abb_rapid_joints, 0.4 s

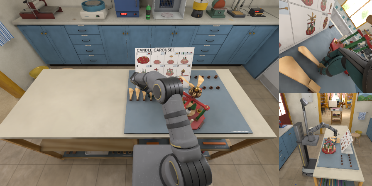R joints -12 56 13 75 -46 75 134, 525 72 37, -4 0 -100, 0 -100 0, 9, tips 13 26 105, 20 48 106, 5 49 106. Torso joints 576. Base. Head 0 52. Camera 15 159 721, 62 0 -78, 0 -100 0
MoveAbsJ [-12.5,55.7,13.2,75.1,-46.0,75.0,133.5], vmax, fine, tool0;
g_MoveTo 9.4;
Set_thumb [12.7,26.5,104.9];
Set_index [19.9,48.3,105.7];
Set_middle [5.3,48.7,105.7];
Set_torso [575.5];
Set_base [0.0,0.0,0.0];
Set_head [0.1,51.6];

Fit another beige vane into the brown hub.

MoveAbsJ [-12.2,52.6,13.5,76.3,-45.5,76.4,132.0], vmax, fine, tool0;
g_MoveTo 0.0;
Set_thumb [14.7,42.5,99.9];
Set_index [19.0,43.3,103.7];
Set_middle [5.3,41.7,102.7];
Set_base [0.0,0.2,0.0];
Set_head [0.0,51.6];
